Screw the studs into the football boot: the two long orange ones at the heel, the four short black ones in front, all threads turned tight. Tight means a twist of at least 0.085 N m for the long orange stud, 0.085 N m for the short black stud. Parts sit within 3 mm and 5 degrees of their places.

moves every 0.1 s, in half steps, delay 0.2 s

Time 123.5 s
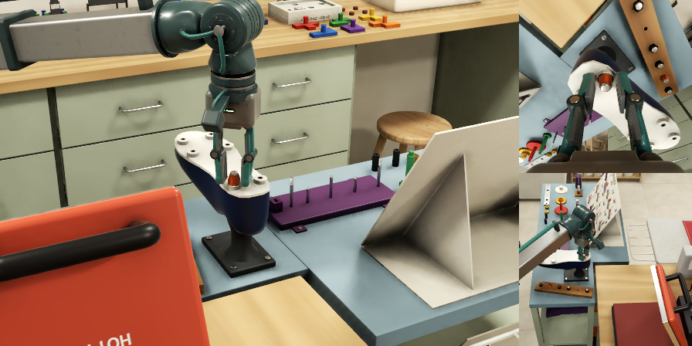C526 R487627509500600500403500523026e464575518

R500494500500492500500
R500484500498480500500
R498466502492454500500
R496444506488424500500
R481434519484398499500
R461438541482380497500
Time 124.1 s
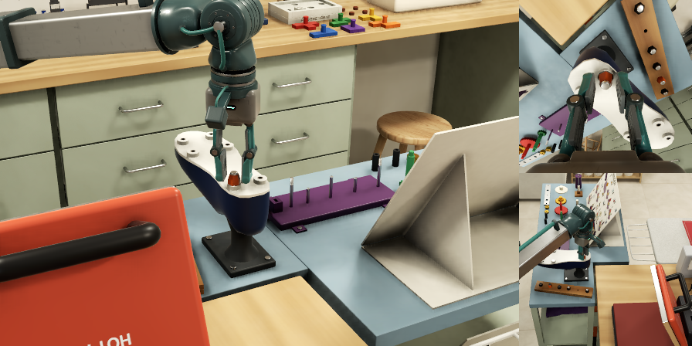C526 R487624509500600498400501510026e464571520

R434454566480372493500
R411476587482368489500
R397490599484368485500
R393500602487368484500
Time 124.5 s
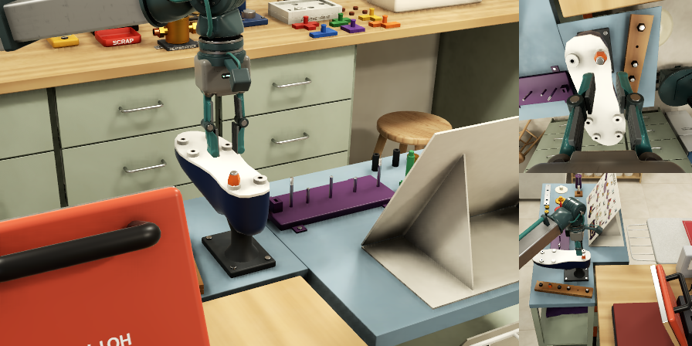C526 R481615515506599491414501450026e452565531

R399514595489368482500
R413532581493368482500
R432558562497378482500
R453588540499396484500
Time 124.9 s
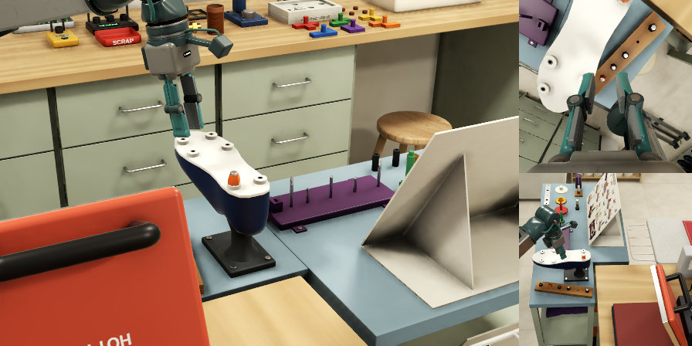C526 R465616531521597493467501406026e427568543

R471614525500424488500
R486636514500454492500
R496640506
R498632502
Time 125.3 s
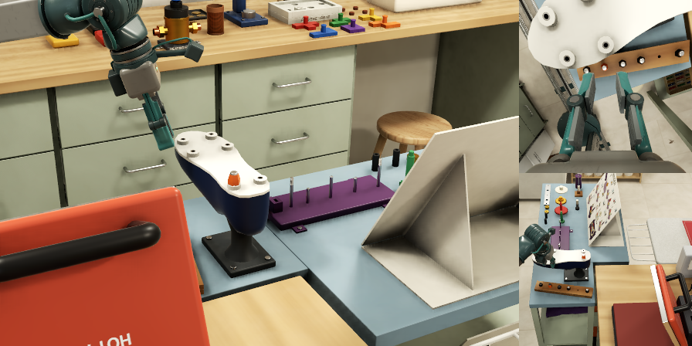C526 R457629537530595506521500402026e417582542

R498608500500498500500
R498578500
R500548500
hold
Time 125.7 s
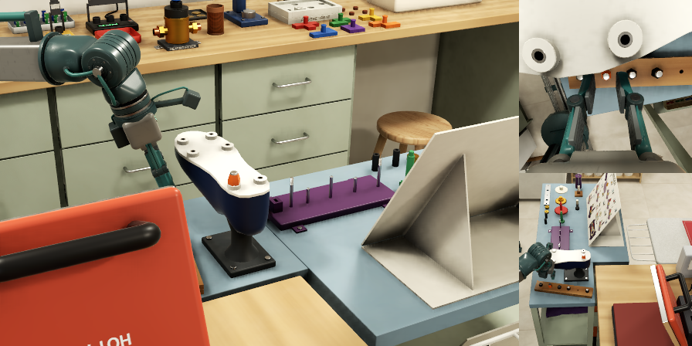C526 R457649538530595508527500404026e416598542

R500510500
hold
hold
hold
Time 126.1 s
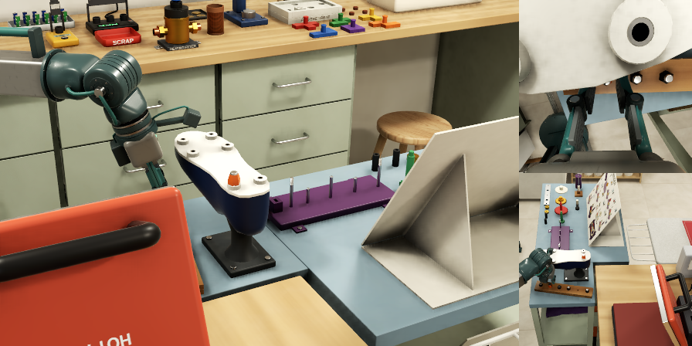C526 R457653538530595508527500404026e416601542

R500506498
R500512498
R500526498
R500534500
R500536500
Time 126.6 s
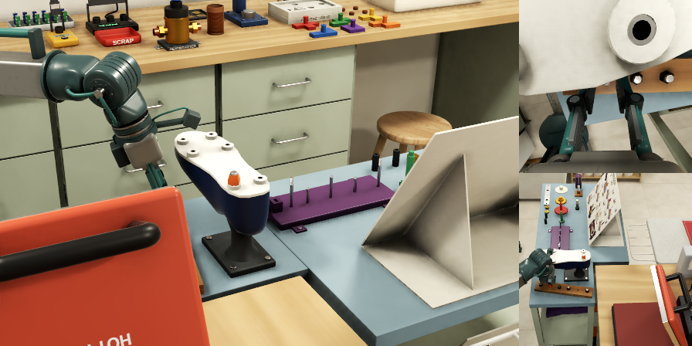C526 R457654538530595508527500404026e416602542

R500530500
hold
R500508500
hold
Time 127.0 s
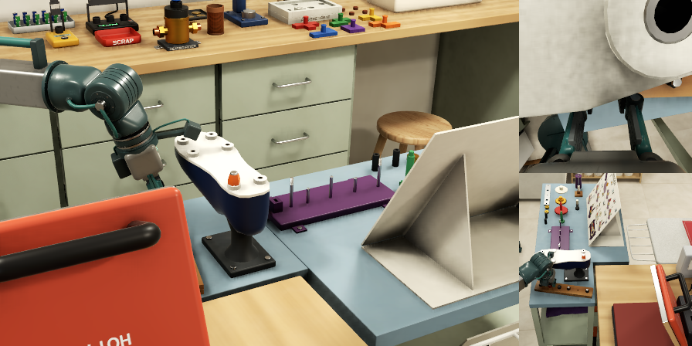C526 R457660538530595508527500404026e416607542

hold
hold
R500500500500500500474
hold
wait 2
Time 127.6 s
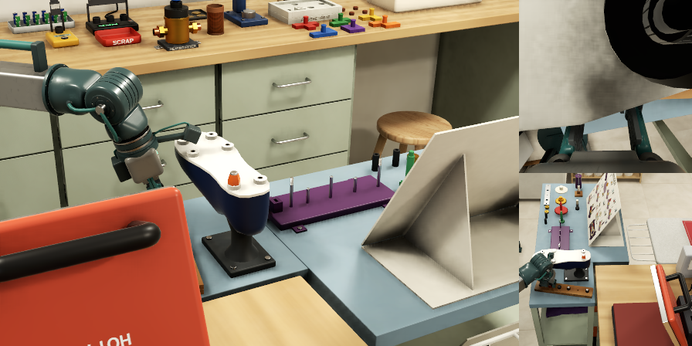C526 R457660538530595508527500404026e416607542

hold
hold
R500496500
R500486500
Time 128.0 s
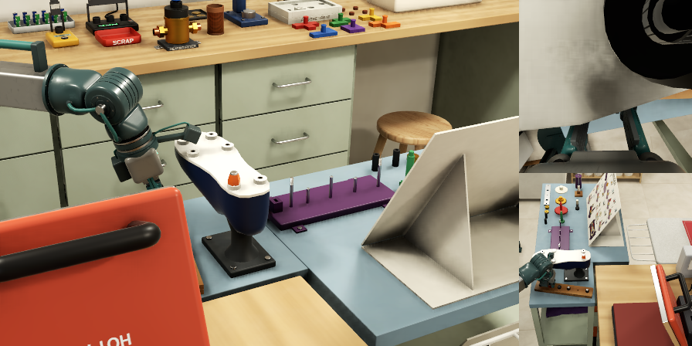C526 R457660538530595508527500404016e416607542

R500468500
R500444500
R500414500500496500500
R500386500500492500500
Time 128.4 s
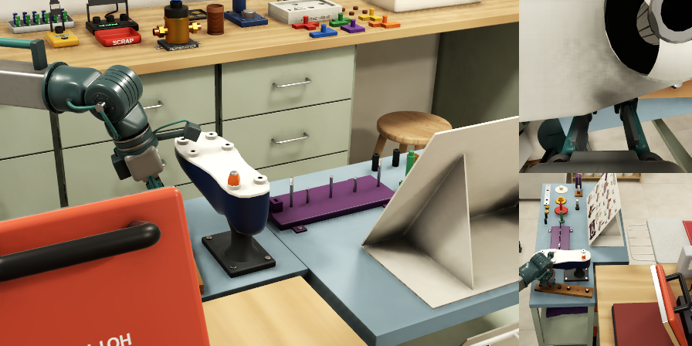C526 R457658538530595508527500404016e416604542

R500364498500478500500
R500350498500458500500
R508352494500436500500
R518364487500418500500
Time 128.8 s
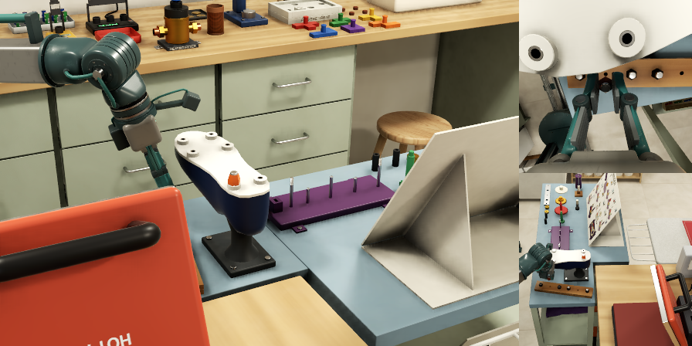C526 R457640538530595510532500405015e417587540

R539390475500408500500
R563418462502402502500
R590448447502400502500
R612472434502400502500
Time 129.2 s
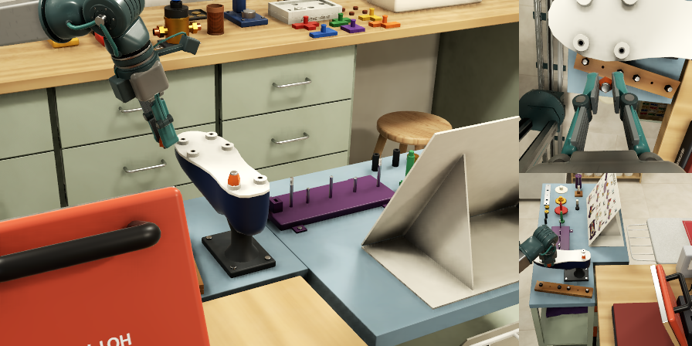C526 R460620535523595521568499427015e427570531

R629488424500400500500
R637496420500402498500
R631504424500402498500
R616516432500406498500
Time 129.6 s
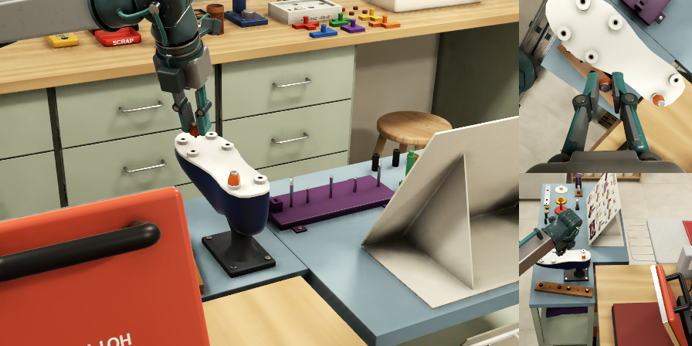C526 R477615525508595530596501472015e454566516

R590526449500418500500
R557532468500436500500
R531526485500458500500
R512518494498476498500
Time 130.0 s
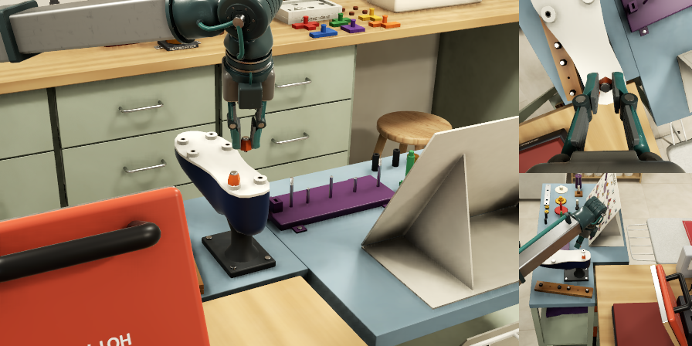C526 R494617515494595531598500520016e477568507

hold
hold
hold
hold
